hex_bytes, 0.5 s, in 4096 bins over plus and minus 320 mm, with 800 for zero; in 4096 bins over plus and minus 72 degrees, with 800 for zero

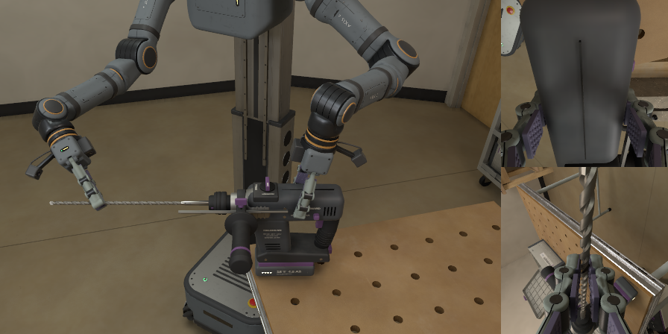R -325 609 757, 54 52 -66, 0 79 62, 7. L 101 606 754, -21 98 0, 0 0 -100, 64. Camera 802, 0 57 82, 100 0 0

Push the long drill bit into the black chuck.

7BD7FE82B800800800FFF8008008008008008007DF
